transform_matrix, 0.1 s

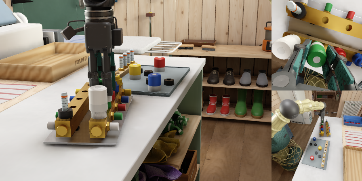R 685 296 107, -1 0 -100, 6 -100 0, 37. Camera 471 1144 350, 15 -95 -28, -99 -15 -2
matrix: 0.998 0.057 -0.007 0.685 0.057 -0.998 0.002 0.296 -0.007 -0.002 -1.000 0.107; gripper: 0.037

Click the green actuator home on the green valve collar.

matrix: 0.998 0.057 -0.007 0.686 0.057 -0.998 0.002 0.296 -0.007 -0.002 -1.000 0.109; gripper: 0.047
